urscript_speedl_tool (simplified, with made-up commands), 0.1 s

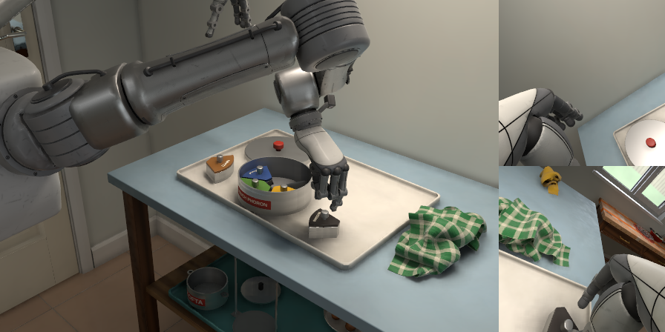R 158 580 943, 0 100 0, 49 0 -87, 18, tips 15 27 134, 16 75 136, 7 47 80, -11 43 71. L -46 326 1297, 0 100 0, -63 0 -78, 104, tips 9 10 133, 25 -112 135, 6 -113 135, -11 -113 131. Base. Camera 669, 0 47 88, 100 -1 0

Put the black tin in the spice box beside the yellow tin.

right: speedl(in_tool([0.003, 0.004, 0.073, 0.00, 0.00, 0.00]), a=5)
right: rq_move(215)
right: set_thumb([-0.001, 0.010, 0.000])
right: set_index([0.002, -0.015, 0.001])
right: set_middle([0.000, 0.000, 0.000])
right: set_ring([0.000, 0.000, 0.000])
left: speedl(in_tool([0.000, 0.000, 0.000, 0.00, 0.00, 0.00]), a=5)
left: rq_move(0)
left: set_thumb([0.000, 0.000, 0.000])
left: set_index([0.000, 0.000, 0.000])
left: set_middle([0.000, 0.000, 0.000])
left: set_ring([0.000, 0.000, 0.000])
set_base([0.000, 0.000, 0.00])
